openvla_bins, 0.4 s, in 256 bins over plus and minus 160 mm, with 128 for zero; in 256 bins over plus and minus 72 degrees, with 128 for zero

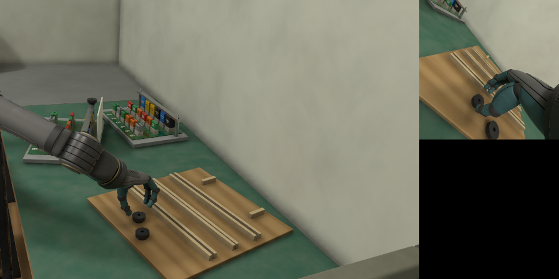R -155 145 996, 4 86 50, 77 -35 54, 36, tips 13 15 105, 20 64 105, 6 64 106. Base. Camera 590, 11 -91 -39

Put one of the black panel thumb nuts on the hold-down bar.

127 141 134 128 128 128 115 128 128 128 128 128 128 128 128 128 128 128 128
